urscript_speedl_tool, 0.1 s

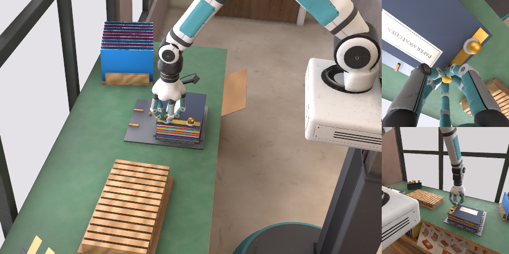R -21 978 1323, -2 100 3, -41 2 -91, 18, tips 0 -13 143, 14 -5 144, 12 16 145, -12 15 144, -12 -5 145. Base. Camera 1076, 4 61 79, 100 -6 0

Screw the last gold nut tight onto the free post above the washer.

speedl(in_tool([0.007, -0.001, 0.000, 0.03, 0.04, 1.61]), a=5)
rq_move(249)
set_thumb([0.000, -0.012, 0.012])
set_index([0.000, 0.000, 0.000])
set_middle([0.000, 0.000, 0.000])
set_ring([0.000, 0.000, 0.000])
set_little([-0.011, 0.003, 0.008])
set_base([0.000, 0.000, 0.00])
